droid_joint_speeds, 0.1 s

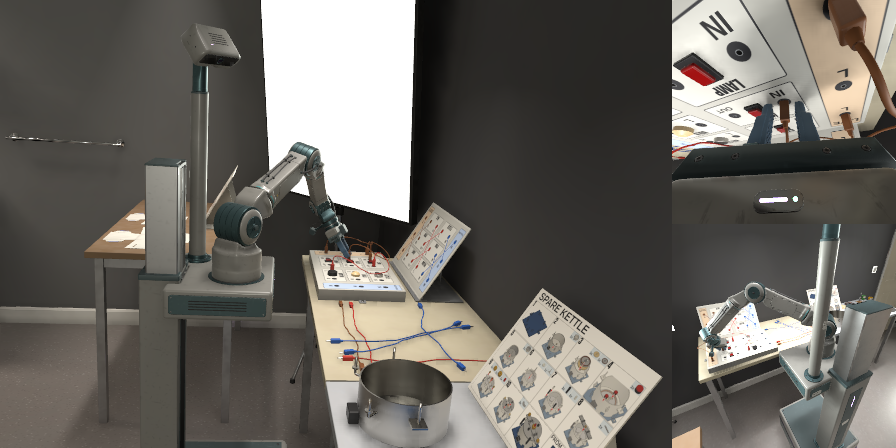R joints -54 59 15 76 -59 58 119, 457 514 61, 53 -18 -83, 33 95 0, 27. Torso joints 559. Base. Camera 169 -1601 683, 11 97 -23, 99 -9 7

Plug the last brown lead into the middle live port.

[-0.01, -0.04, 0.01, 0.01, 0.02, 0.03, -0.01, 0.76, 0.001, 0.000, 0.000, 0.00]
